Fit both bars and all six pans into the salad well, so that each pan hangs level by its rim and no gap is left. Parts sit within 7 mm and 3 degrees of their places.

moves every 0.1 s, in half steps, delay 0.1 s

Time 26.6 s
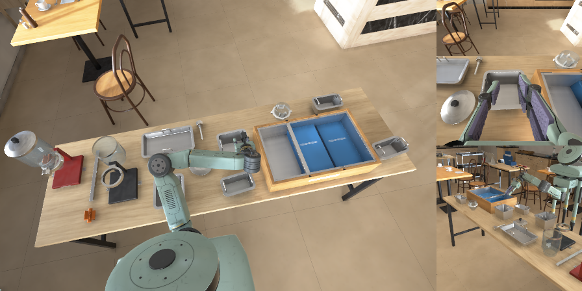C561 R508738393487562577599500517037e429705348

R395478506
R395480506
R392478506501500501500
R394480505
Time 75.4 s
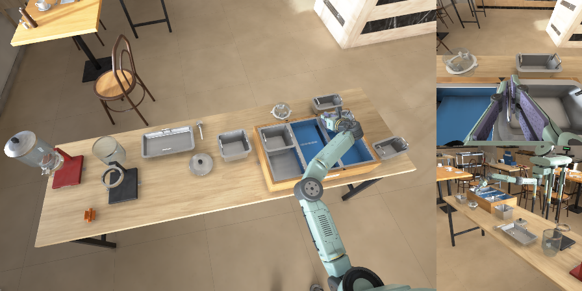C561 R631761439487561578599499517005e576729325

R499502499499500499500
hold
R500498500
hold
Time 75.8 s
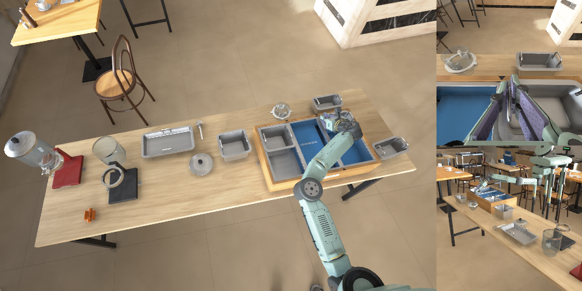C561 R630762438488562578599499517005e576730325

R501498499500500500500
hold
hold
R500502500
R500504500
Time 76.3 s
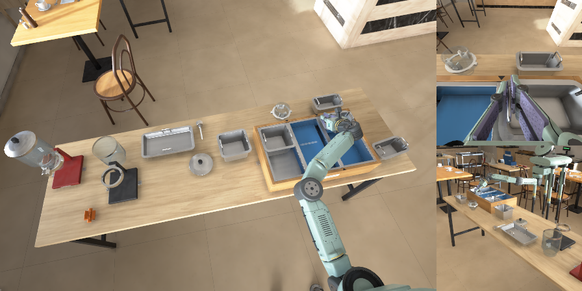C561 R631762438487561578599499517005e577730325

R500506500499498499500
R500506500
R500508500
R499510499
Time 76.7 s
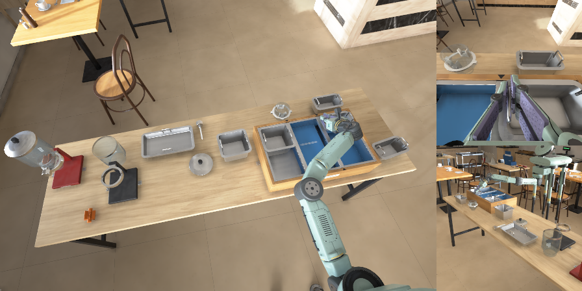C561 R631763438487562577598499518005e577730325

R499508499501500499500
R500504500
hold
hold
hold
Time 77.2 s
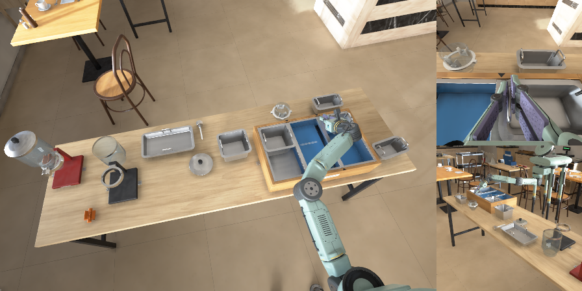C561 R630765438487561578598499518005e576731325

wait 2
R500500500500500500518
R500498500
R500498500
R500496500
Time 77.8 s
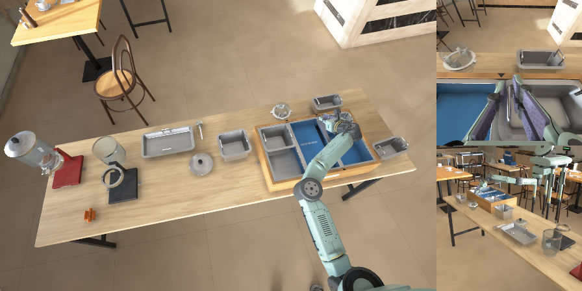C561 R631765438487561578598499518018e577731325

R500492500
R500484500
R503472497
R509458495
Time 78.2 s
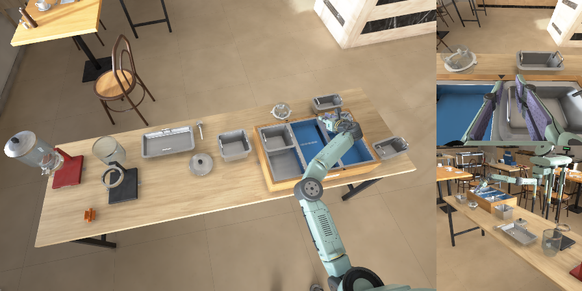C561 R631762438487562578598499518024e577730325

R522448486501498501500
R534444475
R551448464500496500500
R563456456500496500500
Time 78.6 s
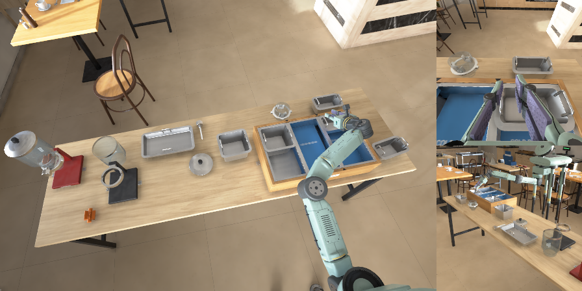C561 R636751434486561578598499519024e579725325

R575464448501496501500
R581472443501494501500
R584478440501494501500
R585484442501494501500
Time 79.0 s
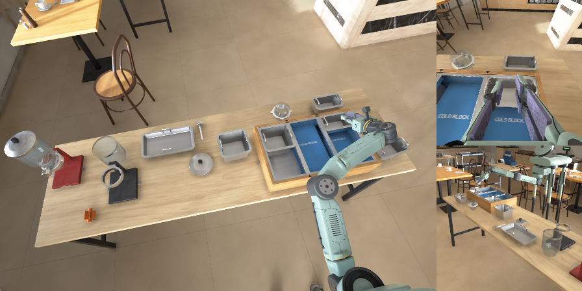C561 R652744423483560578597499522024e587719325

R585492442501494501500
R582502442501494501500
R582510442501496501500
R582516442501496501500
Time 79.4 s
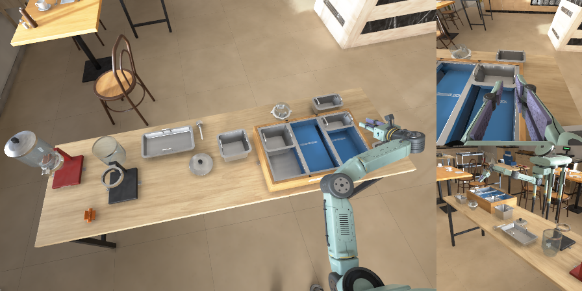C561 R671743410479559578597500526024e600717325

R582524442501494501500
R582532442
R575534448500496500500
R567536452501496499500
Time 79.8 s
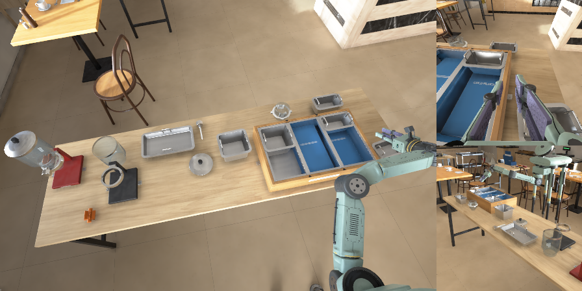C561 R688748398476558578596500529024e615718324

R557538459503496500500
R543538470
R526532481
R515524489
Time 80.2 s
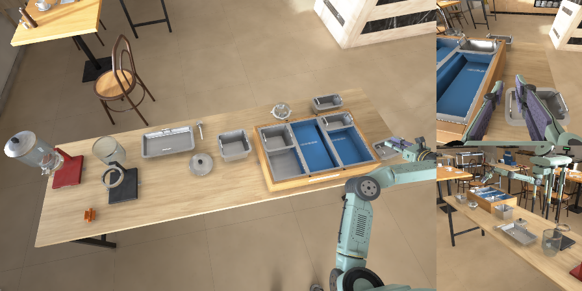C561 R700756390474557578595500531024e626722323

R506514497
R503510500
R500504500
hold
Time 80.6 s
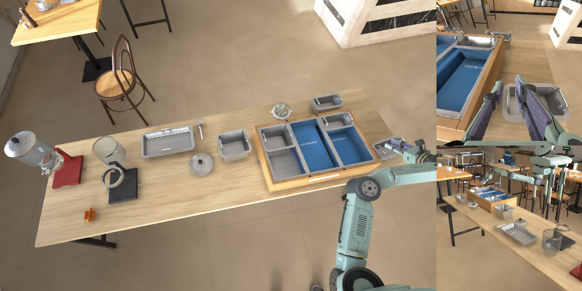C561 R701759389474557578595500531024e628724323

R500498500500498500500
hold
R500500500
hold
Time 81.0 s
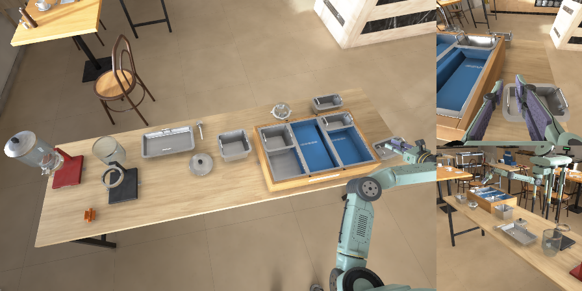C561 R701759389474557578595500532024e628724323

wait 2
R498510504
R495522513
R492540521499502501500
R490552528
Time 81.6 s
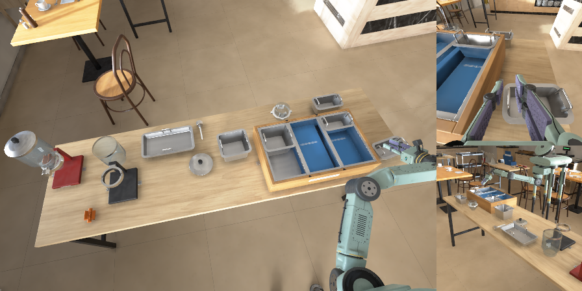C561 R700762391474557578595500532024e628726323

R490556528499500499500
R492552524
R495544515
R497534511
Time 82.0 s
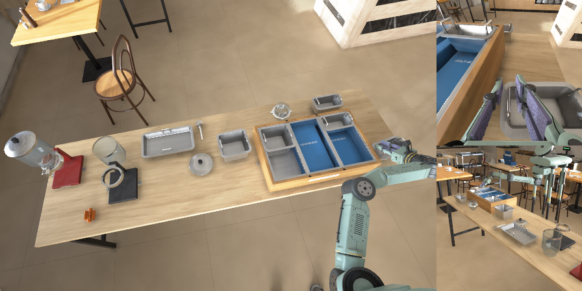C561 R698774397474558577595500532024e627731325

R497524506
R497512503
hold
hold
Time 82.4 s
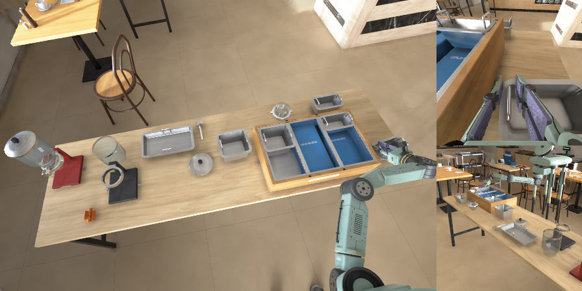C561 R698778398474558578595500532024e627734325

hold
R500502500500500500476
hold
R501502501
hold
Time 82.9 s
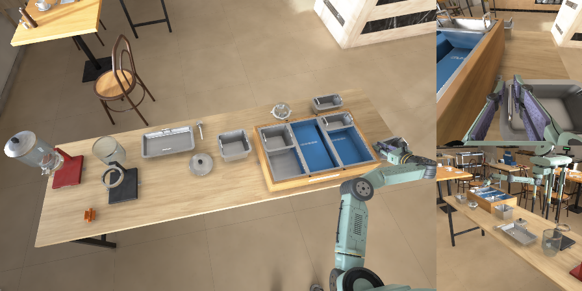C561 R697778398474557578595500532013e627734325

hold
hold
hold
hold
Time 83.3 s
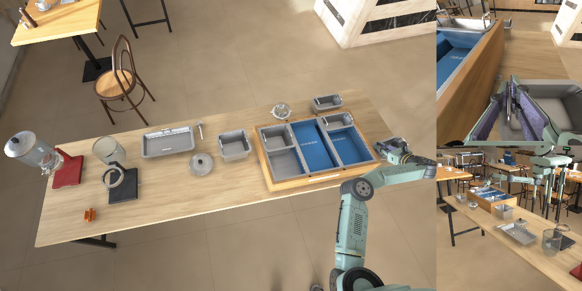C561 R698778398474557578595500532005e627734325

R500496500
R500488500
R500476500
R500462500
R500460500
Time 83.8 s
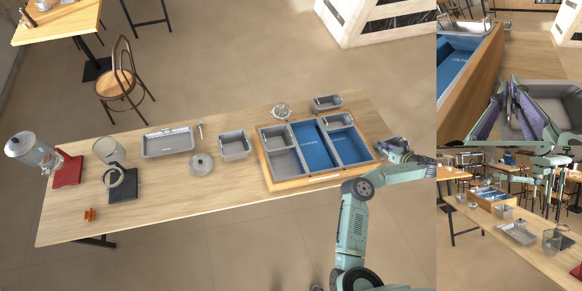C561 R698775398474558577595501532005e627733325

R500470500
R500482500
hold
hold
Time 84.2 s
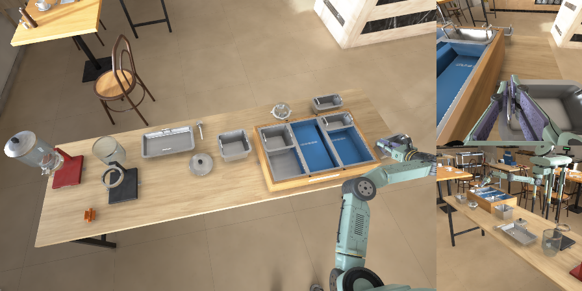C561 R698770398474558577595500532005e627730325

hold
R500490500
R500480500
R501462499
R499448499
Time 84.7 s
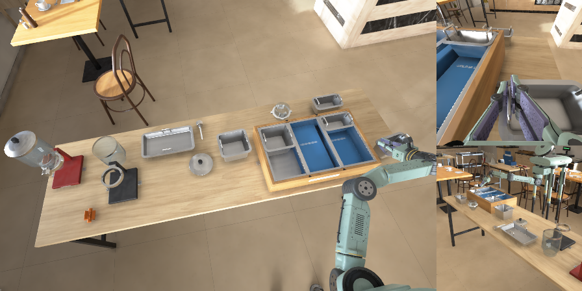C561 R698768398474558577595500532005e627729324

R493430501
R484422503
R470418506501502499500
R454420509501504499500
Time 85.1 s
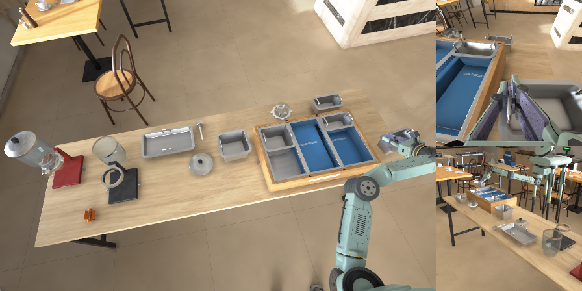C561 R696754398474558577595500532005e626723323

R436428515500504497500
R423438519499506499500
R411448521500506500500
R404454522501506499500
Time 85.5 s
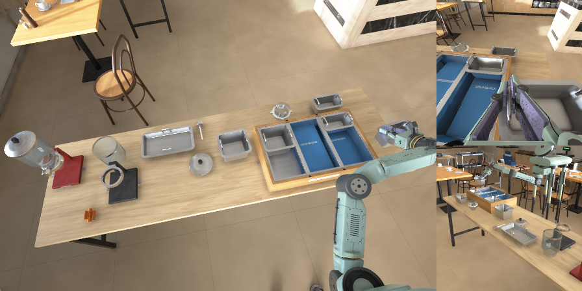C561 R683739401478558578596500528005e612714324

R401466522500506497500
R394478523500506500500e402502497
R393492524500506500500e401524498
R398504525500506500500e404530492
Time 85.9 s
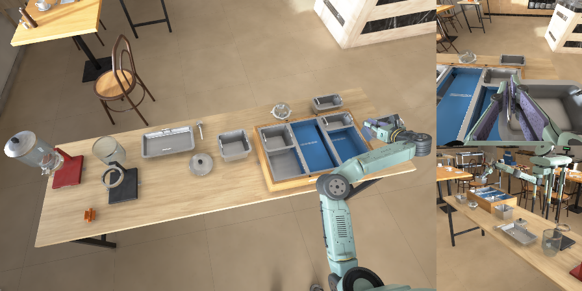C561 R662731405482558580597499523005e591711322

R407518522501506499500e413524487
R418532517501504499500
R438548513499502499500
R458560511499502499500
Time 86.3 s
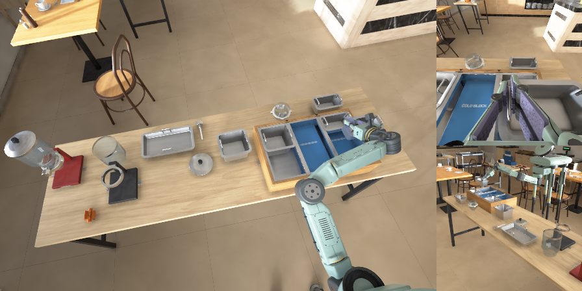C561 R642735410486557581598499518005e571717320

R478572506
R489576502e483524499
R497572500e493518501
R499560499
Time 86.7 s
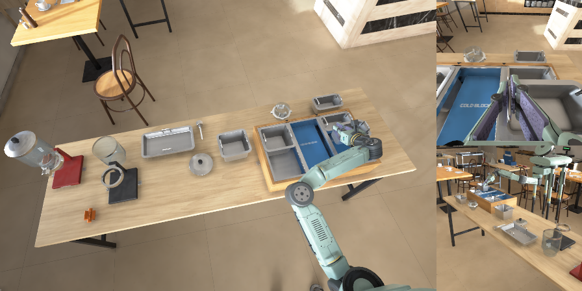C561 R636750412486557581598499518005e565724319

R499548499
R500534500
R501520499
R501510499
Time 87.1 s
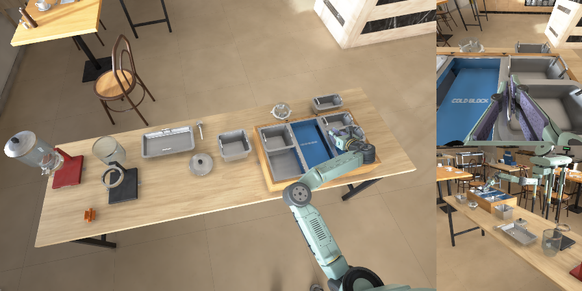C561 R635761412486557581598499518005e564728320

hold
hold
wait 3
R500500500
R500502500
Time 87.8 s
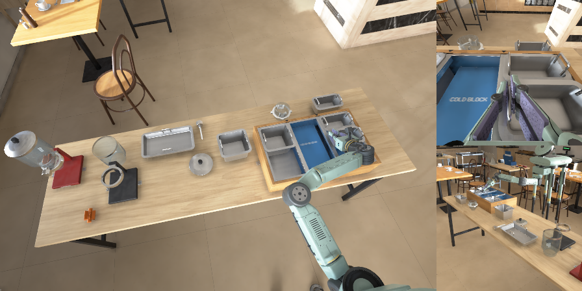C561 R635762411486558581598499518005e564729320

R500504500500502500500
R501506499
R499508499
R499510499
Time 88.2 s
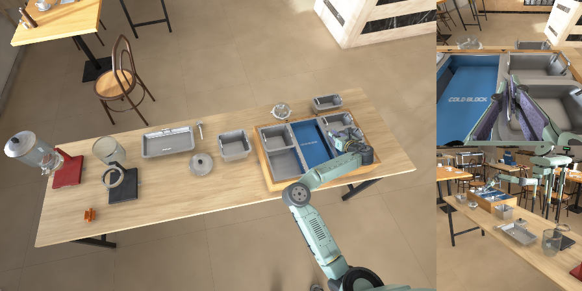C561 R636763411487557581599499517005e563729320

R500508500
R500506500
hold
hold
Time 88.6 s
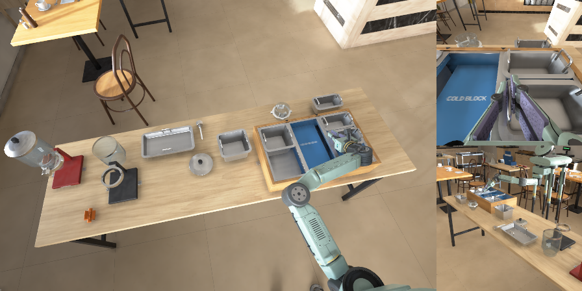C561 R635765411487557581599499517005e563730320

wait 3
R500500500500500500518
R500498500
R500496500
R500494500
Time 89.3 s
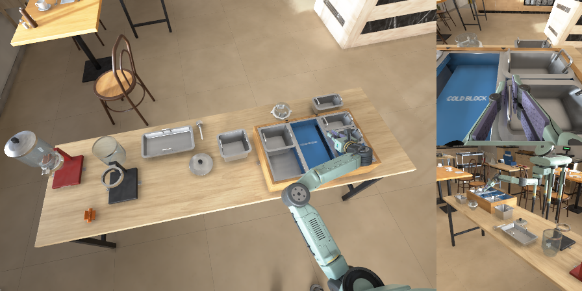C561 R635765411487557581599499517014e563730320

R500492500
R500486500
R500468500
R500450500
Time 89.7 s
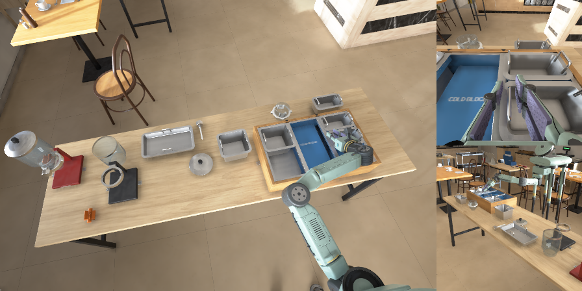C561 R635763411487557581599499517024e563729320

R493436501
R482430501
R463436501
R445448502499500501500
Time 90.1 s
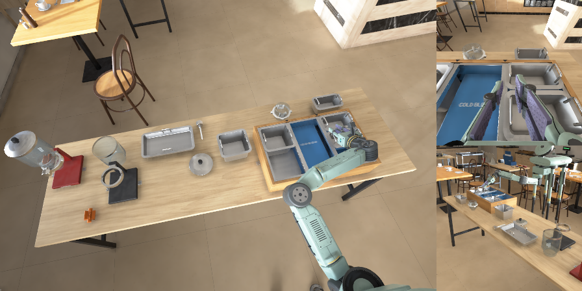C561 R634750411487557581599499517024e563723318

R423466502
R406478501
R394486502499498499500
R392490503
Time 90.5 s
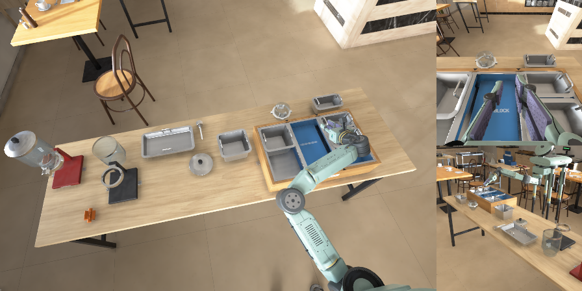C561 R618742412487558580599500517024e552721311

R389494503
R388496502499498501500e443502449
R388498502
R388498502499498501500
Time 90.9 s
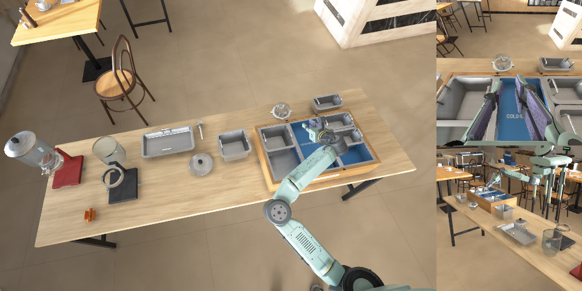C561 R594740412486559580598499518024e539722301

R388502502
R392504503
R394508502497498500500
R391510502
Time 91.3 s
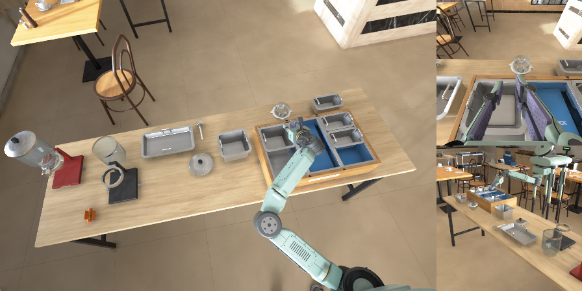C561 R571740412485560579598500518024e530725291

R391514502
R388516502500498500500
R391516502
R397516502499498501500
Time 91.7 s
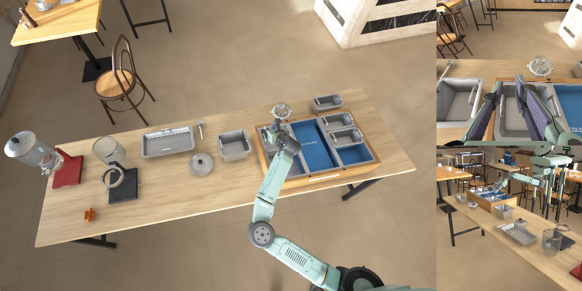C561 R547743412485561578598500520024e524730283

R404516501
R419514500
R441510500
R457506501
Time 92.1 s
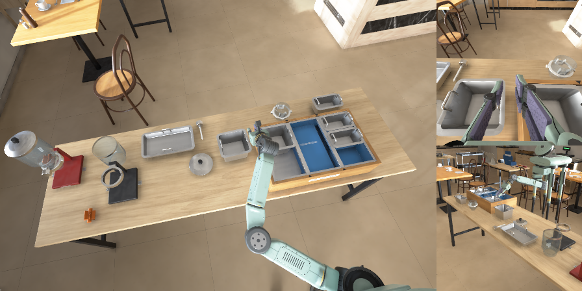C561 R526747413484561577598500520024e521733279

R474504502
R487502501
hold
hold
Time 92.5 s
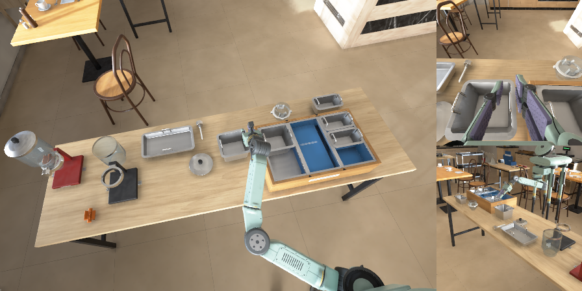C561 R520748413484561577598500520024e521735279

hold
R500500500499500499500
hold
R500500500
hold
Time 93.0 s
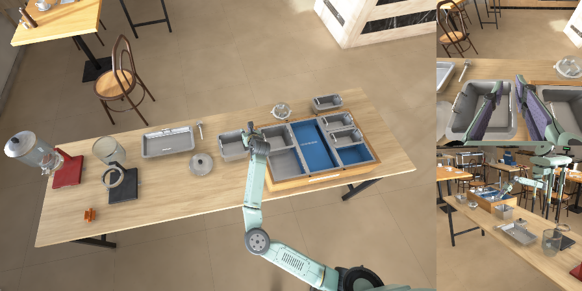C561 R520748413484562577598500520024e521734279

hold
R501510504
R499524511
R499542520500498500500
R499552525
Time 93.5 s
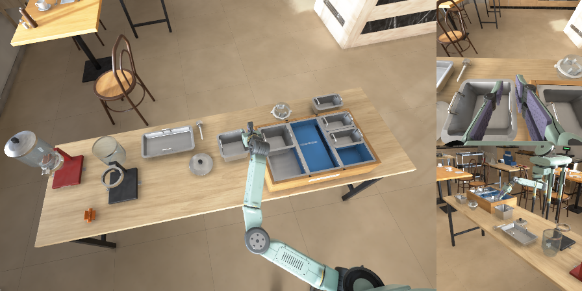C561 R520751414484562577598500521024e521736280

R500556524
R498552521
R498542515
R497536511
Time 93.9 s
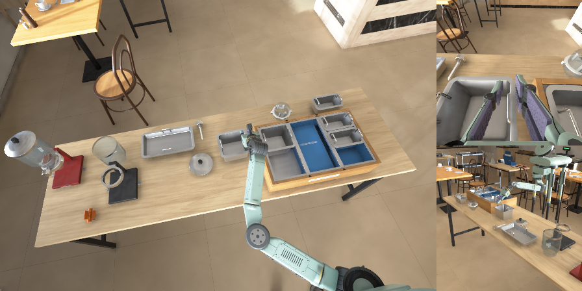C561 R520762419483562577598500521024e522741283

R498522507
R501512504
hold
R500502500
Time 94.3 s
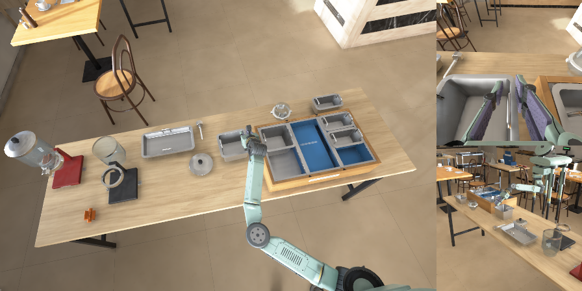C561 R519766421483562577598500521024e523744285

hold
hold
R500502500500500500476
hold
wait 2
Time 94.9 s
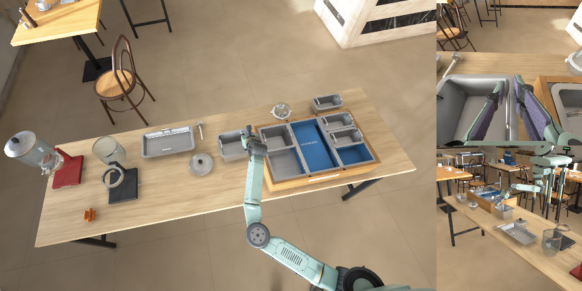C561 R520767421484561577598500521014e523744284

hold
hold
hold
hold
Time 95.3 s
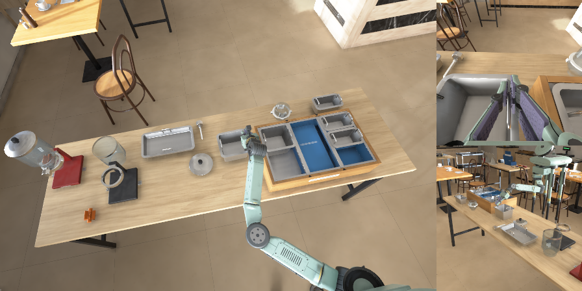C561 R519767421484561577598499521005e523744284

R500496500
R500488500
R500476500
R500460500500500503500
R501458499
R501464499
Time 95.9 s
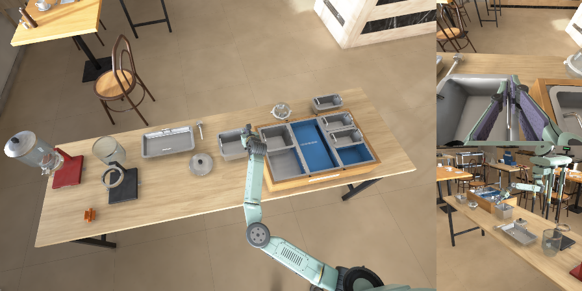C561 R519763421484561577598499521005e523742285

R500480500
R500492500
R500498500500500503500
hold
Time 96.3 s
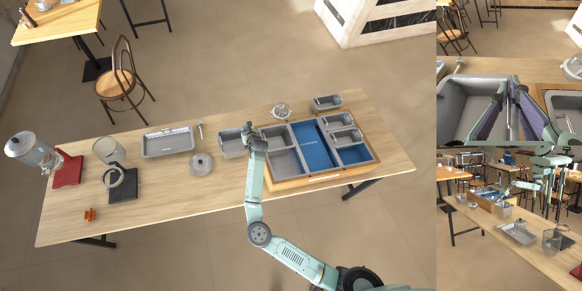C561 R519758421483561577598500521005e524740285

hold
R499488499499500501500
R500478497
R503460497
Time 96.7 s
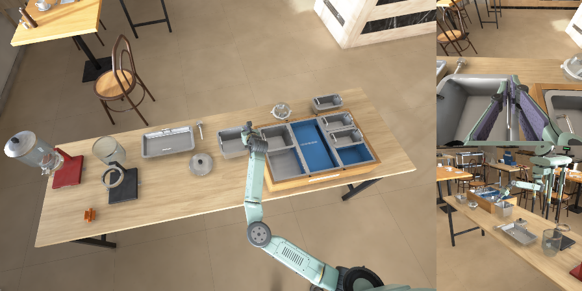C561 R519758421483561577598500521005e524739285

R507446496
R516430491
R526422484
R541416477
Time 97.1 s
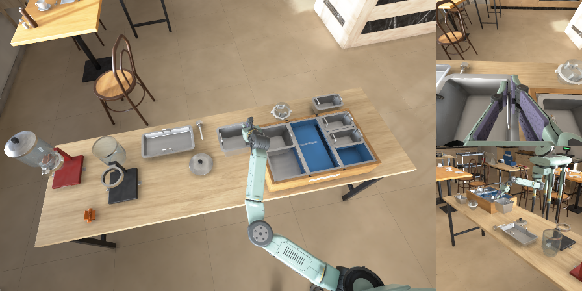C561 R521747420483561577598500521005e524734286

R554416470
R564422464
R573428458499502501500
R580436454
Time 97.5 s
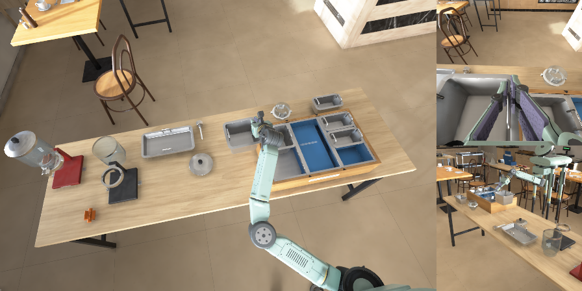C561 R532730414483561577598500521005e525724283

R583446455
R586460452499502501500
R590476448
R593494448
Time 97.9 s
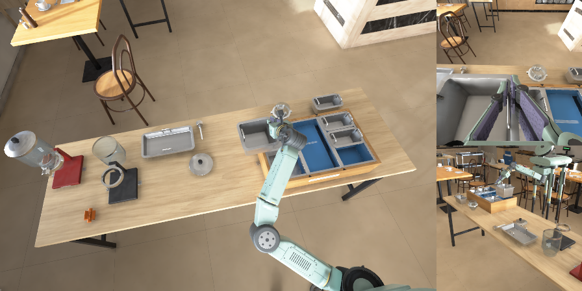C561 R550718404484561577598500520005e526715280

R596510448
R592528449499502501500
R583540452
R573544458
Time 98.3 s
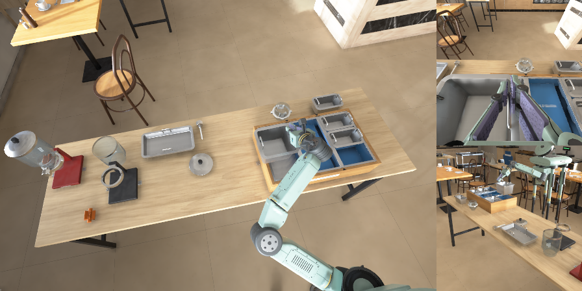C561 R570720393484561577598501519005e527711278

R563542465
R548534473
R534524480
R520514487
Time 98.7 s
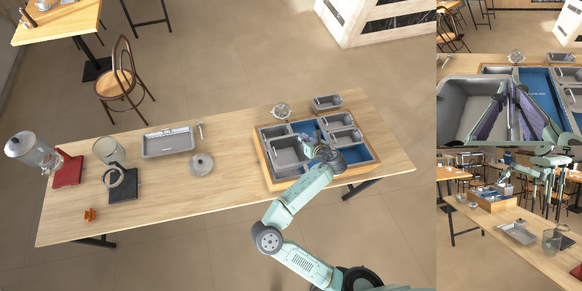C561 R583729385485561577598500519005e527711279

R510506493499502501500
hold
hold
R500498500499500501500
